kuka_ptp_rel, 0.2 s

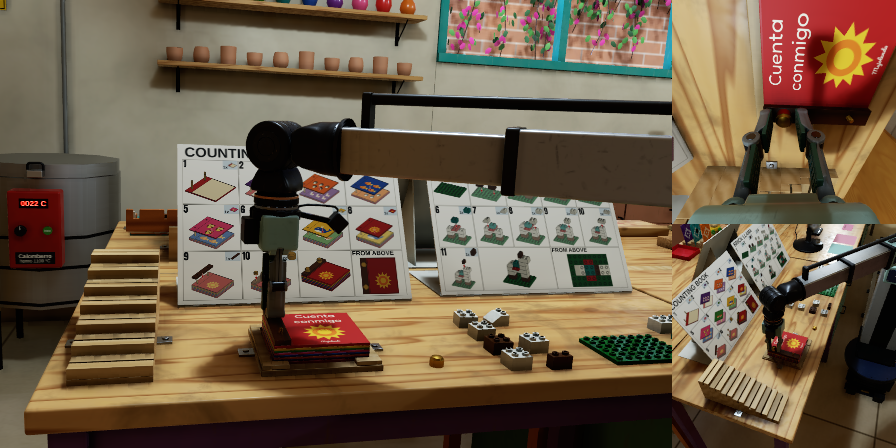R joints 35 89 192 191 0 -89 -40, 739 -486 921, 0 0 -100, -8 100 0, 27. Torso joints 666. Camera 870 413 1202, -23 -96 -17, -97 23 5

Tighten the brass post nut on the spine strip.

PTP_REL {A1 0.01, A2 0.00, A3 0.1, A4 0.2, A5 0.05, A6 -0.04, A7 -22.88}
